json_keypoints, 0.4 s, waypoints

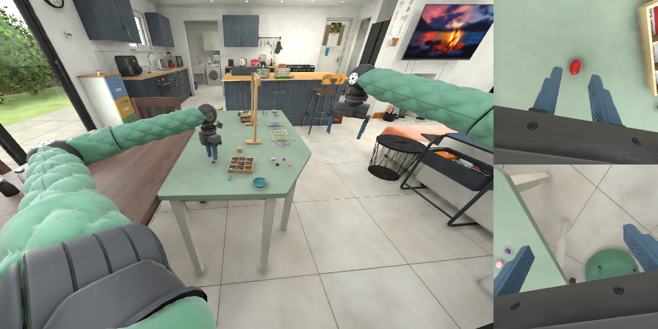R 909 160 190, 0 0 -100, 0 -100 0, 110. L 574 647 45, 0 0 -100, -3 -100 0, 33. Camera 130 63 469, 65 52 -56, 63 -78 0
{"right": {"points": [909.1, 160.4, 310.0, 909.0, 225.0, 189.8, 908.7, 95.0, 190.1]}, "left": {"points": [574.5, 647.2, 165.3, 573.5, 620.2, 45.3, 575.3, 673.7, 45.2]}}

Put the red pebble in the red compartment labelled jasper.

{"right": {"points": [908.7, 160.0, 310.3, 908.7, 224.8, 190.2, 908.4, 94.8, 190.4]}, "left": {"points": [574.6, 648.0, 144.1, 566.0, 623.0, 24.0, 583.9, 673.4, 24.1]}}
